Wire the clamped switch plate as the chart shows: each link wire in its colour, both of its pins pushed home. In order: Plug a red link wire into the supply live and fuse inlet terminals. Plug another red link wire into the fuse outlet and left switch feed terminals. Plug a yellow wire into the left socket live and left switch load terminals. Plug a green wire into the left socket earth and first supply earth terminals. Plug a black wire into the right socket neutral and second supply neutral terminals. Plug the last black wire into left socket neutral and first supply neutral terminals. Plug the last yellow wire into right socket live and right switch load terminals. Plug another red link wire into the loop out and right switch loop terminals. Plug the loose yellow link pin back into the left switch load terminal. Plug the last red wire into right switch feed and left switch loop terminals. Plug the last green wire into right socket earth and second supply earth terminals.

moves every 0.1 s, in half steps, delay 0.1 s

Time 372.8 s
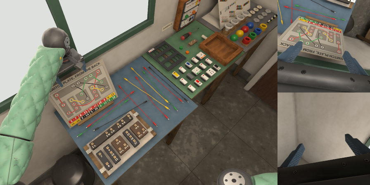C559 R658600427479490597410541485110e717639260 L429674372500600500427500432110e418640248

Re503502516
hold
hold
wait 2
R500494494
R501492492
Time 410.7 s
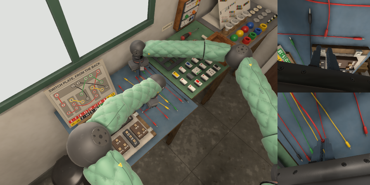C559 R504743426508598481408500461007e621668403 L509742370471594484549500413017e471625282

R520498481465556491500e498536501 L510500503
R515500484462558493500e499544502 L508502500499500502500
R507502492457554497500 L506502502
R497504497454548500500 L506502502499500502500
R486510510451536504500 L506500502
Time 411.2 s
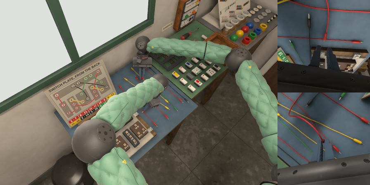C559 R506744424495584447400500508007e625677404 L510743371470594483549500413017e474626285

R478514516455524505500
R482510511471512506500
R493502504
hold
hold
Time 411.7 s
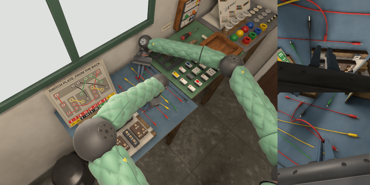C559 R503746427486570430402500519007e621686403 L511743371469594483549500413017e474626285

hold
L501498498
hold
R499498498 L501498498
L501498498
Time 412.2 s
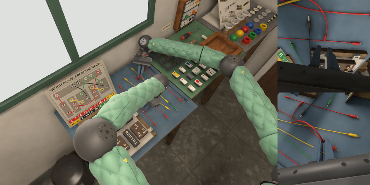C559 R503746427486571431402500519007e621686403 L511744371469594483549500413017e474626285

hold
hold
L501508498491498516500
L501520498481496534500
R501498498 L506528502476496543500e582554581
L504532501476496543500e557588574
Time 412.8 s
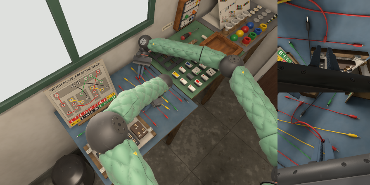C559 R503746427486571431402500519007e621686403 L511747372453584473551501414017e485629295

L501532498479496533500e532598558
L497524495487498523500e527572542
L499514496492500512500
L501508496
hold
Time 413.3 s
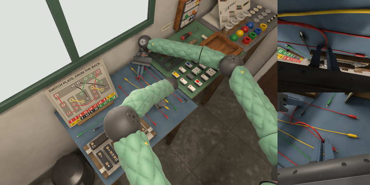C559 R503746426486571431402500519007e621686403 L511753372440571463552500415017e491641303

hold
hold
hold
L502502499502500499483
hold
hold
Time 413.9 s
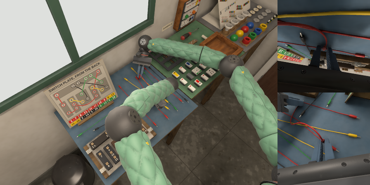C559 R503746426486571431402500519007e621686403 L511753372439570463552500415017e491641303

hold
L501498498
L499488498
R501494496500502500500 L500472494503498497500
R508486494494512500500 L504438468510484486500
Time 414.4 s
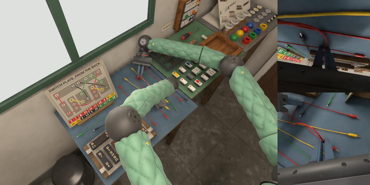C559 R503747427486571431402500519007e621686403 L511752372440571463552500415007e490639302

R512476489489522503500 L506410441518468474500
R504472472486526504500 L498404424524458470500
R489470455490524505500 L490416424526454470500e398462402
R476476436493518502500e515506500 L481436427527452473500e403474399
R467476423493514502500e504504499 L474448429529450475500
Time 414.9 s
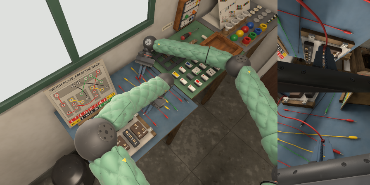C559 R503742420472564429407500537007e633687404 L511733357467588464575501434007e466625277

R459474410496512501500e496502499 L465460429532448478500
R453472400498508501500e486502498 L458466431535448481500
R445472387500504500500e470498497 L452476431539446483500
R440474381502502501500e455494497 L448482432540446487500
R439478385502500499500e445498494 L443492434540446491500
